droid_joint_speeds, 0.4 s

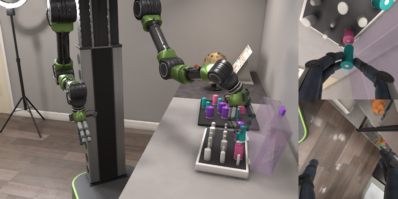R joints 0 -28 125 0 -108 0, 335 -219 32, 49 0 -87, 87 0 49, 126, tips 0 -75 146, 12 74 147, -12 74 147. L joints 3 38 68 -36 -80 -94, 769 310 177, 36 -5 -93, 13 99 0, 17, tips 0 18 144, 12 -16 146, -12 -17 146. Torso joints 622. Base. Camera 1506 -439 636, -85 40 -33, 43 90 0

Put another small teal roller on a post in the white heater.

[0.00, 0.00, 0.00, 0.00, 0.00, 0.00, 0.00, 0.000, 0.000, 0.000, 0.000, 0.000, 0.000, 0.000, 0.000, 0.000, -0.06, 0.10, -0.33, -0.03, 0.21, 0.14, 0.98, 0.000, 0.000, 0.000, 0.000, 0.000, 0.000, 0.000, 0.000, 0.000, 0.000, 0.000, 0.000, 0.000]
